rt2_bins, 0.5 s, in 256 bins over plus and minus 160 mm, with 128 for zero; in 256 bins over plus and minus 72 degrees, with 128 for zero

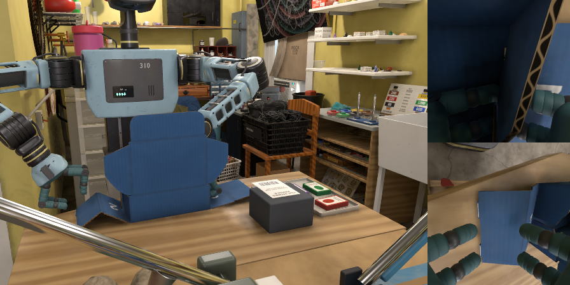R 453 -215 929, 4 53 -85, -5 85 53, 41, tips 19 -29 113, 19 28 113, -19 28 113, -19 -28 113. L 468 105 871, 1 2 -100, -3 100 2, 0, tips 18 7 105, 19 -5 105, -19 -5 106, -19 7 106. Base. Camera 1385 -194 1290, -91 34 -24, 35 94 -1

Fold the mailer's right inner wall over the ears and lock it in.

0 71 127 130 152 126 129 114 128 126 130 128 128 129 128 128 128 128 128 129 102 127 129 128 128 128 255 128 128 128 128 128 128 128 128 128 128 128 128 128 128 128
